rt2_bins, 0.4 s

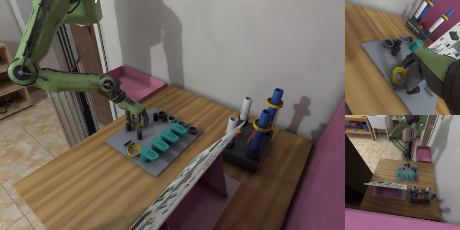R 290 -302 25, 0 0 -100, 96 -29 0, 52, tips 15 11 125, 24 79 126, 6 79 125, -10 40 63. Base. Camera 418 -1075 662, 3 79 -61, 100 -4 0

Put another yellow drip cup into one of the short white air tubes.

0 128 128 144 128 128 126 157 128 130 128 129 126 128 128 126 128 128 128 125 128 128 128
